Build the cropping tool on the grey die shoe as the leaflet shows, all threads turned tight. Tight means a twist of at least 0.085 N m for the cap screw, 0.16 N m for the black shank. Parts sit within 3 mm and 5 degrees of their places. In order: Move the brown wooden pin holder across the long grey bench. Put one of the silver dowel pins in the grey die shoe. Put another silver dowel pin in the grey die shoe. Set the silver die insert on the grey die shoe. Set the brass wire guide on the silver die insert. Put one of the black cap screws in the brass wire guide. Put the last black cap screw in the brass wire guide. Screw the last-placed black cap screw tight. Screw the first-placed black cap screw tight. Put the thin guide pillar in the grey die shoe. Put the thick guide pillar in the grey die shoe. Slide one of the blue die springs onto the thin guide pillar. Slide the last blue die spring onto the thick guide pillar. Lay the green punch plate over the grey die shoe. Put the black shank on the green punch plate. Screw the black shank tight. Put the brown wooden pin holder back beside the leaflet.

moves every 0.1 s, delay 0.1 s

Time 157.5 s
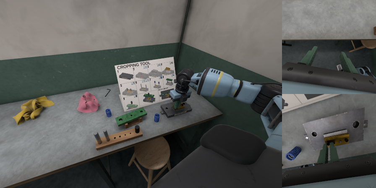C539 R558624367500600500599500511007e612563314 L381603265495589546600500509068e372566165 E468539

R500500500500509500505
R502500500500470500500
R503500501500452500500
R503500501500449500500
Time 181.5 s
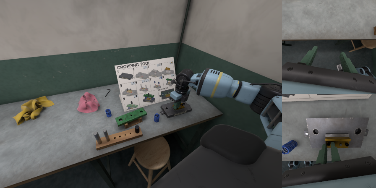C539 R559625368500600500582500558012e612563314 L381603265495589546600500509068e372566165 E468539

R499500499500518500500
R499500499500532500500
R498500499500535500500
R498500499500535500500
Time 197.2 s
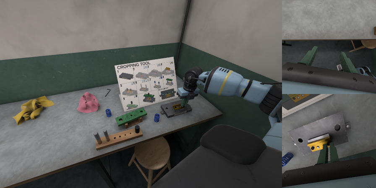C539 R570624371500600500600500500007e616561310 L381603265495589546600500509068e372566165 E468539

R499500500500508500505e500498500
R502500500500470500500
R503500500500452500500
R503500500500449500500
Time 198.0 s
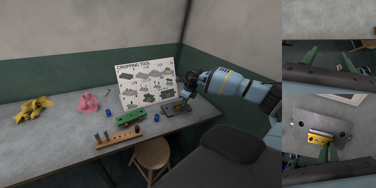C539 R572624372500600500570500571008e616560310 L381603265495589546600500509068e372566165 E468539

R497500498500548500500
R497500499500551500500
R497500499500551500500e499497502
R497500500500544500510
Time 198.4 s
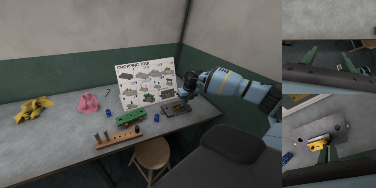C539 R570624371500600500600500501007e616560311 L381603265495589546600500509068e372566165 E468539

R499500500500508500505
R502500500500470500500
R503500500500453500500
R503500501500449500500
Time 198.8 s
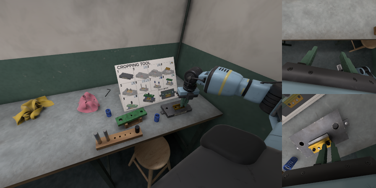C539 R571623371500600500599500515012e616560311 L381602265495589546600500509068e372565165 E468539

R503500502500449500500
R502500502500456500487
R500500500500492500500
R498500499500529500500
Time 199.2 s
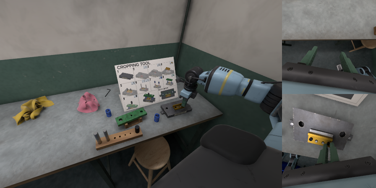C539 R571623372500600500574500568008e617560310 L381602265495589546600500509068e372565165 E468539

R497500498500547500500
R497500499500551500500
R497500499500552500500
R497500500500544500510
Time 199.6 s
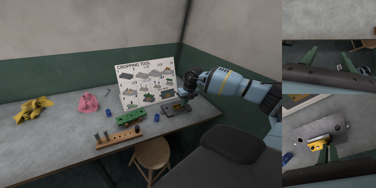C539 R570623371500600500600500501007e616560311 L381602265495589546600500509068e372565165 E468539

R499500500500509500505
R502500500500470500500
R504500500500452500500
R503501501500449501500
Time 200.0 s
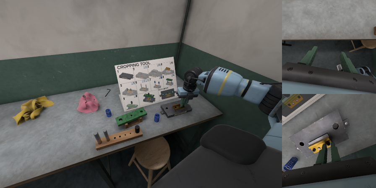C539 R571623371500600500599500515012e616561311 L381602265495589546600500509068e372565165 E468539

R502501501500449501500e500496501
R502500502500456500487
R501499501500492500500
R498499499500530500500
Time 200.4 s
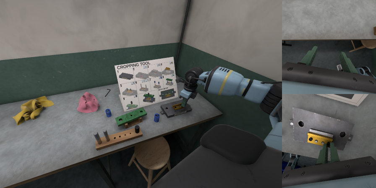C539 R572624372500600500570500571009e616560310 L381603265495589546600500509068e372566165 E468539

R497499499500547500500
R497499499500551500500
R497499500500551500500
R497499500500544500510
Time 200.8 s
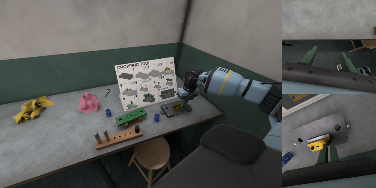C539 R570624371499600500599501510008e616560311 L381603265495589546600500509068e372566165 E468539

R499499500500508500504
R502500499500470499500
R503501500500452500500
R503501501500449500500
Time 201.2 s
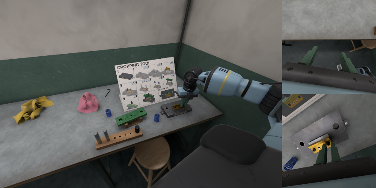C539 R570624371500600500599500515012e616561311 L381603265495589546600500509068e372566165 E468539

R503500502500449500500
R503500501500456500487
R501500500500492500500e500496501
R499500498500530500500
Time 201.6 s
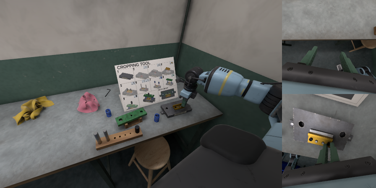C539 R572624372500600500570500571008e616560310 L381603265495589546600500509068e372566165 E468539

R497500498500547500500
R497500498500551500500
R497500499500551500500
R497500499500547500500
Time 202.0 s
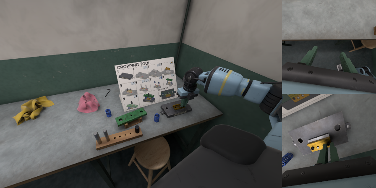C539 R570624371500600500600500501008e616560311 L381603265495589546600500509068e372566165 E468539

R498500500500530500500
R499500499499511500500
hold
hold
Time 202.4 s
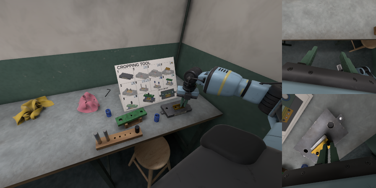C539 R570624371500600500597500474008e616561311 L381603265495589546600500509068e372566165 E468539

R501500499500478500510
R502500499500457500504
R503500500500449500500
R503500501500449500500
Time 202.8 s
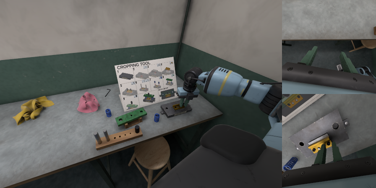C539 R571624371500600500597500524012e616560311 L381603265495589546600500509068e372566165 E468539

R503500502500449500500
R502500502500456500487
R501500500500491500500
R498500499500529500500
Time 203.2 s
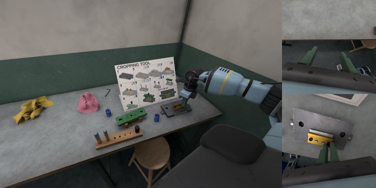C539 R571624372500600500573500568008e617560310 L381603265495589546600500509068e372566165 E468539

R497500498500548500500e499499501
R497500499500551500500
R497500499500551500500
R497500500500544500510
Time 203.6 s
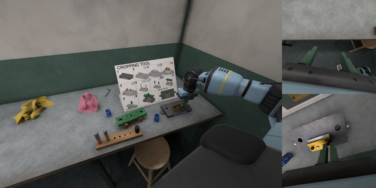C539 R570624371500600500600500501007e616561311 L381603265495589546600500509068e372566165 E468539

R499500500500509500505
R502500500500470500500
R503500501500453500500
R503500501500449500500
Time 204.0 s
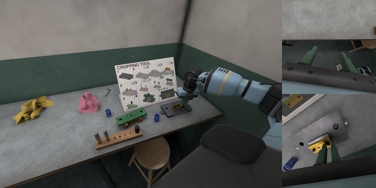C539 R571624372500600500597500524012e616561311 L381603265495589546600500509068e372566165 E468539

R503500501500449500500
R503500502500456500487
R500500501500492500500e500497501
R498500499500530500500
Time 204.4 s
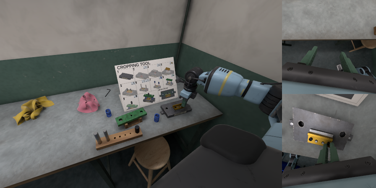C539 R572624372500600500570500571008e616561310 L381603265495589546600500509068e372566165 E468539

R497500499500547500500
R497500499500550500500
R497500500500551500500
R497500500500544500510
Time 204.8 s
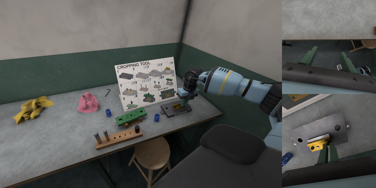C539 R571624371500600500599500511007e616560311 L381602265495589546600500509068e372565165 E468539

R499500500500509500505
R502500500500470500500
R503500501500452500500
R503500501500449500500
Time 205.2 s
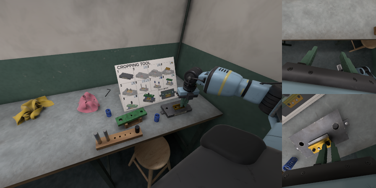C539 R571624371500600500597500524012e616560311 L381602265495589546600500509068e372565165 E468539

R503500501500449500500
R503500501500456500487
R500500500500492500500
R498500499500530500500e500498500
